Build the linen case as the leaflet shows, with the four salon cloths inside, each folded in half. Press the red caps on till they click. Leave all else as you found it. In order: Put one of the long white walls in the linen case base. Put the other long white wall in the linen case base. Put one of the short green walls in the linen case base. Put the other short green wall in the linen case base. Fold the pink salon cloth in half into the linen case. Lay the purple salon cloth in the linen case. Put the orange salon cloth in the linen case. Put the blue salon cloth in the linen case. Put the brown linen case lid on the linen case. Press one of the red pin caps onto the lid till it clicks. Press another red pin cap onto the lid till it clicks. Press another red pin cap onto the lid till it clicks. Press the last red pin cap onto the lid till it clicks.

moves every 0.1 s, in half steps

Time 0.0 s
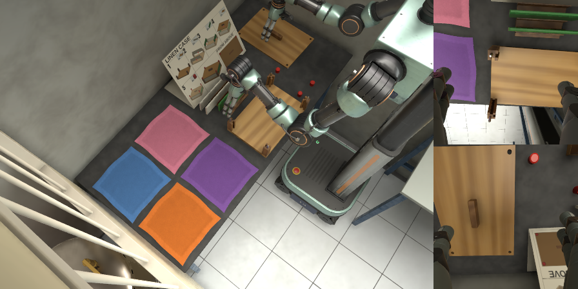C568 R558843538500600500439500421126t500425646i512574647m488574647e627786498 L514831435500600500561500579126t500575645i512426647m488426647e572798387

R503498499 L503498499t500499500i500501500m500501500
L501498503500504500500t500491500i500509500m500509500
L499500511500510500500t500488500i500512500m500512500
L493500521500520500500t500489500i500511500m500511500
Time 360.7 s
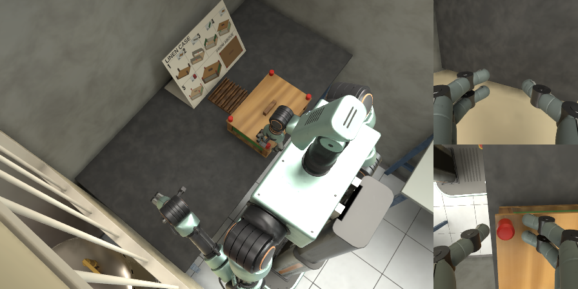C568 R547859397490599495420495560040t500471646i512528647m488528647e617793355 L448824324473592527576538447039t500529645i512472647m488472647e517800258

R501482498t500487500i500512500m500513500
R501468498t500480500i500519500m500520500
R502462501t500484500
R501458503
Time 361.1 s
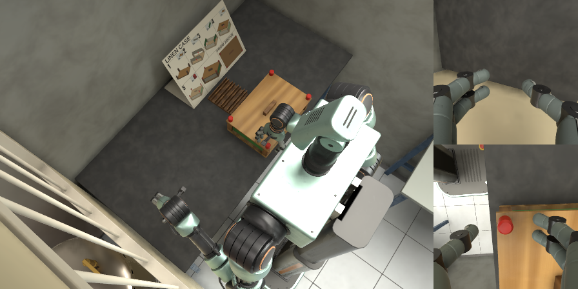C568 R547853397490599495420495560072t500454646i512544647m488544647e618793354 L448824324473592527576538447039t500529645i512472647m488472647e517800258

R496456507504502502500
R486454518507502508500
R478452529509502514500
R475450539511500514500
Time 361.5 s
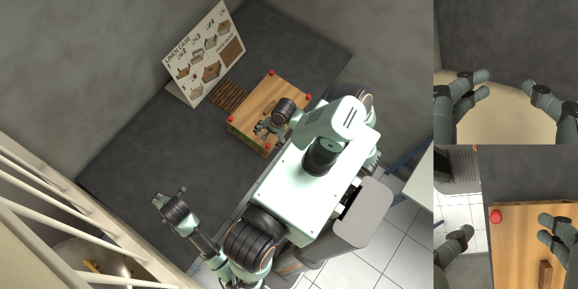C568 R545845399486599498421490561079t500451646i512547647m488548647e619793358 L448824324473592527576538447039t500529645i512472647m488472647e517800258

R474450541512500515500
R473450540511500517500
R472452537511502514500
R472452537510502512500
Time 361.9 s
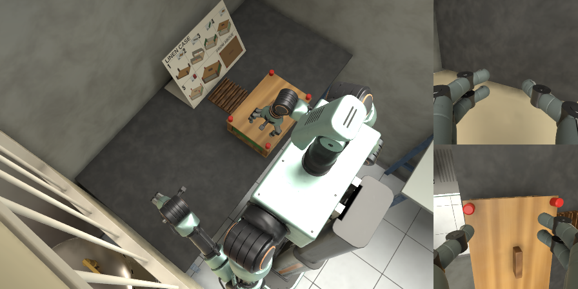C568 R539835408475597506423477560079t500451646i512547647m488548647e622794368 L448824324473592527576538447039t500529645i512472647m488472647e517800258

R469452538510500512500
R471454539508500511500
R472456537508502511500
R476462533506502510500
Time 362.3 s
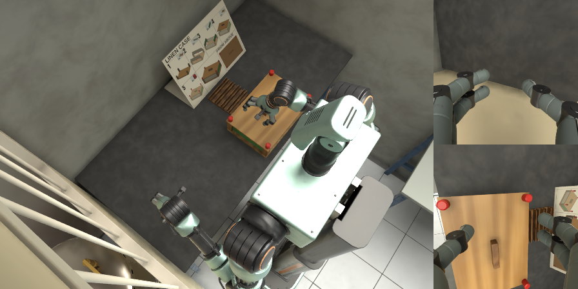C568 R532826416468594512426468559079t500451646i512547647m488548647e621794380 L448824324473592527576538447039t500529645i512472647m488472647e517800258

R484472523505500507500
R493484510
hold
R501498498
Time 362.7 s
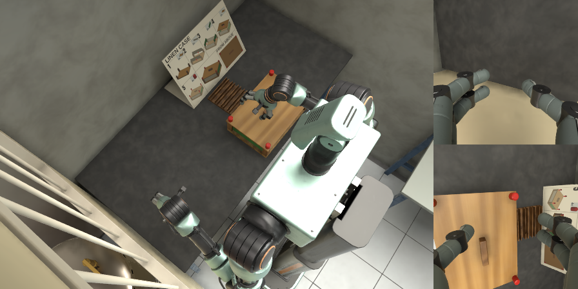C568 R529821420464592514427463558079t500451646i512547647m488548647e620794386 L448824324473592526576538447039t500529645i512472647m488472647e517800258

hold
hold
hold
hold
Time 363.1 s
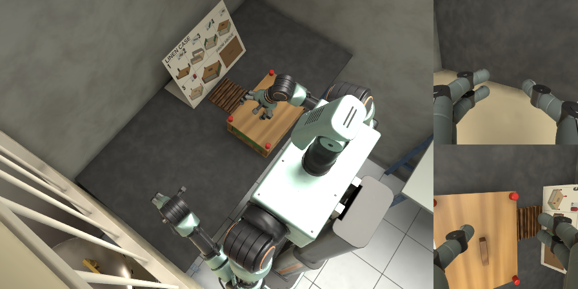C568 R529821420464592514427463558079t500451646i512547647m488548647e620794386 L448824324473592527576538447039t500529645i512472647m488472647e517800258

hold
hold
hold
hold
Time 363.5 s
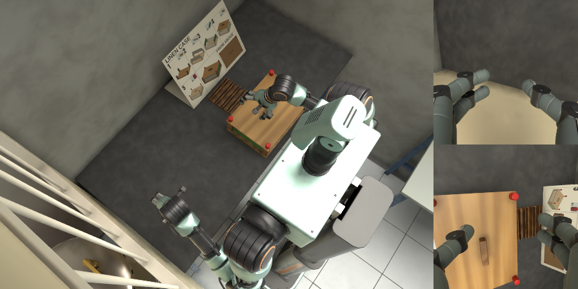C568 R529821420464592514427463558079t500451646i512547647m488548647e620794386 L448824324473592527576538447039t500529645i512472647m488472647e517800258

done
